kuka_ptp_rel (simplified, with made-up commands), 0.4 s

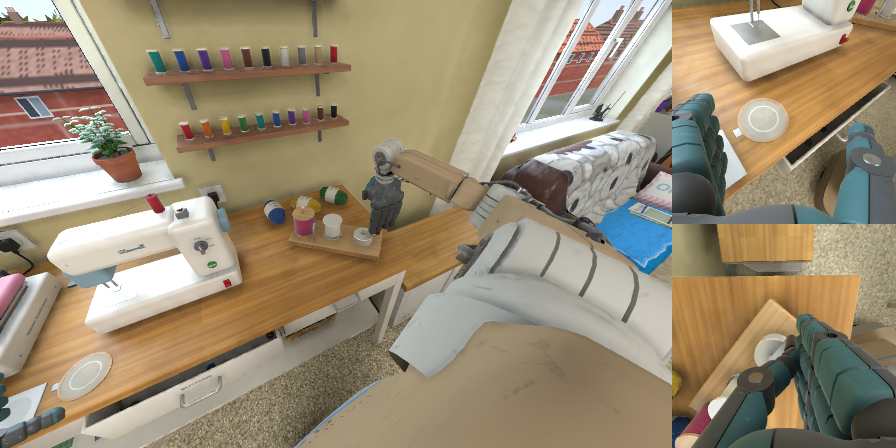R joints 7 68 85 -117 91 17, 420 -635 157, 5 -9 -99, -94 34 -7, 0, tips 0 15 181, 43 26 197, 14 26 197, -14 26 197, -43 26 197. L joints 22 39 62 92 -75 20, 602 338 110, 39 -73 -56, -82 -56 16, 156, tips 0 97 180, 43 -93 183, 14 -93 183, -14 -93 183, -43 -93 183. Torso joints 689. Camera 75 -58 700, 53 -53 -66, -71 -71 0

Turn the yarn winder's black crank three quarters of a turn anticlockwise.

R: PTP_REL {A1 5.21, A2 -3.28, A3 -7.04, A4 -3.85, A5 0.93, A6 -18.10}
R: SET_thumb({thumb_x 0.0, thumb_y 7.7, thumb_z -8.8})
R: SET_middle({middle_x 0.0, middle_y -1.8, middle_z 0.2})
R: SET_ring({ring_x 0.0, ring_y -1.8, ring_z 0.2})
L: PTP_REL {A1 0.38, A2 -0.19, A3 -0.48, A4 -0.28, A5 -0.08, A6 -0.04}
